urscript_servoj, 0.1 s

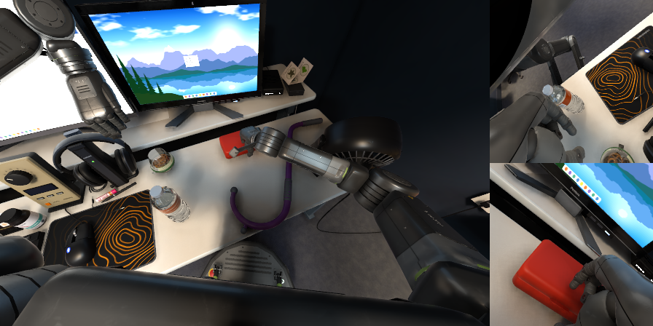R joints 60 19 -73 96 23 -62 49, 528 46 59, 16 8 -98, 87 46 18, 34, tips 15 13 125, 15 80 125, 6 44 74, -10 40 66, -21 39 59. L joints 109 66 -91 94 120 -115 -116, 385 379 274, 17 9 -98, 87 46 19, 8, tips 15 -31 124, 15 -63 125, 6 -43 74, -10 -40 66, -22 -39 60. Torso joints 248. Base. Camera 106 9 584, 55 6 -83, 9 -100 -1
servoj([1.0435, 0.3316, -1.2828, 1.6797, 0.4098, -1.0895, 0.8595]) # right
rq_move(165) # right
set_thumb([0.015, 0.013, 0.125]) # right
set_index([0.015, 0.080, 0.125]) # right
set_middle([0.006, 0.044, 0.074]) # right
set_ring([-0.010, 0.040, 0.066]) # right
set_little([-0.021, 0.039, 0.059]) # right
servoj([1.9059, 1.1599, -1.5902, 1.6343, 2.1025, -2.0090, -2.0313]) # left
rq_move(234) # left
set_thumb([0.015, -0.031, 0.124]) # left
set_index([0.015, -0.063, 0.125]) # left
set_middle([0.006, -0.043, 0.074]) # left
set_ring([-0.010, -0.040, 0.066]) # left
set_little([-0.022, -0.039, 0.060]) # left
set_torso([0.248])
set_base([0.000, 0.000, 0.0000])

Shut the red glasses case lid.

servoj([1.0421, 0.3307, -1.2840, 1.6754, 0.4114, -1.0887, 0.8583]) # right
rq_move(166) # right
set_middle([0.006, 0.043, 0.074]) # right
set_ring([-0.010, 0.040, 0.065]) # right
set_little([-0.022, 0.039, 0.059]) # right
servoj([1.9056, 1.1591, -1.5904, 1.6329, 2.1021, -2.0089, -2.0321]) # left
rq_move(233) # left
set_thumb([0.015, -0.030, 0.124]) # left
set_index([0.015, -0.064, 0.125]) # left
set_middle([0.006, -0.043, 0.075]) # left
set_little([-0.021, -0.039, 0.059]) # left
set_base([0.000, 0.000, 0.0001])
